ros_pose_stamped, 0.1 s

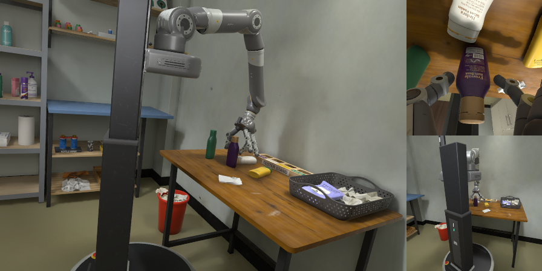R 449 210 851, -37 -19 -91, 46 -89 0, 75, tips 0 -50 176, 30 125 157, 0 48 178, -30 124 157. Base. Camera -46 -1096 1162, 23 95 -19, 97 -21 13
pose: {position: {x: 0.4487, y: 0.2096, z: 0.8509}, orientation: {x: 0.950, y: 0.231, z: -0.204, w: 0.048}}
gripper: {position: 0.0750}
thumb: {thumb_x: 0.0000, thumb_y: -0.0502, thumb_z: 0.1757}
index: {index_x: 0.0303, index_y: 0.1246, index_z: 0.1571}
middle: {middle_x: 0.0000, middle_y: 0.0481, middle_z: 0.1779}
ring: {ring_x: -0.0303, ring_y: 0.1243, ring_z: 0.1574}
base: {forward: 0.0000, left: 0.0000, turn_left: 0.000}

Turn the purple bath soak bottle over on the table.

pose: {position: {x: 0.4487, y: 0.2098, z: 0.8485}, orientation: {x: 0.928, y: 0.226, z: -0.289, w: 0.069}}
gripper: {position: 0.0758}
thumb: {thumb_x: 0.0000, thumb_y: -0.0504, thumb_z: 0.1757}
index: {index_x: 0.0303, index_y: 0.1240, index_z: 0.1569}
middle: {middle_x: 0.0000, middle_y: 0.0479, middle_z: 0.1779}
ring: {ring_x: -0.0303, ring_y: 0.1243, ring_z: 0.1564}
